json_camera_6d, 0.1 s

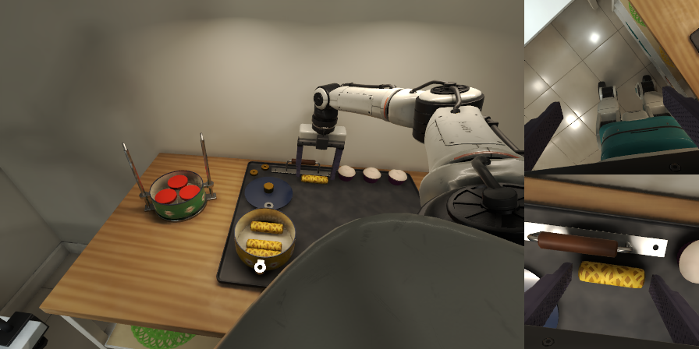R 173 -3 821, 0 78 63, 99 9 -11, 99. L -250 54 70, 0 77 63, 61 -50 62, 128. Base. Head -53 39. Camera 556, 0 -77 -63
{"right": {"position": [0.173, -0.003, 0.821], "rotation": [0.144, -0.625, 0.767, 0.990, 0.090, -0.112], "gripper": 0.099}, "left": {"position": [-0.250, 0.054, 0.070], "rotation": [-0.794, -0.384, 0.471, 0.608, -0.502, 0.615], "gripper": 0.128}, "base": [0.000, 0.000, 0.000], "head": [-0.918, 0.684]}

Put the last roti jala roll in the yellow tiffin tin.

{"right": {"position": [0.173, 0.009, 0.830], "rotation": [0.143, -0.627, 0.766, 0.990, 0.090, -0.111], "gripper": 0.099}, "left": {"position": [-0.250, 0.054, 0.070], "rotation": [-0.794, -0.384, 0.471, 0.608, -0.502, 0.615], "gripper": 0.128}, "base": [0.000, 0.000, 0.000], "head": [-0.917, 0.684]}
